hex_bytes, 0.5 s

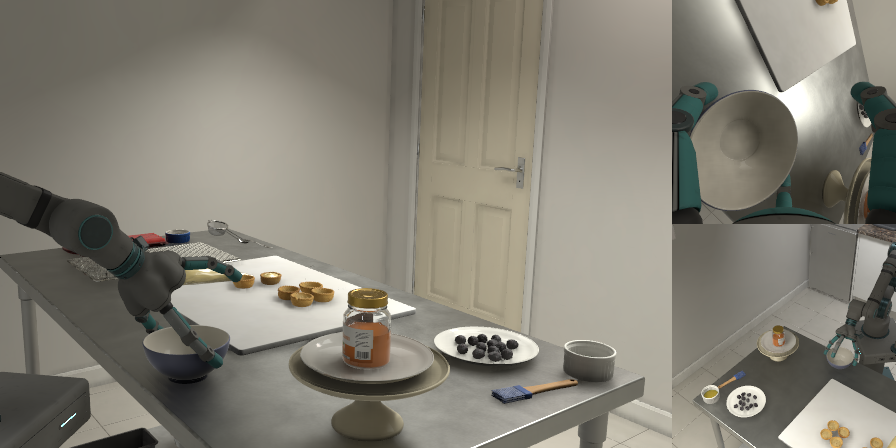R -232 413 1193, 52 69 50, 85 -36 -38, 179, tips 0 -99 179, 87 50 179, -86 50 180. Camera 507, 0 19 98, 100 -1 0

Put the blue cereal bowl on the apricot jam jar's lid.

7EE7FE8098008008001C28007D97F77BD7D17F98077FF7F7
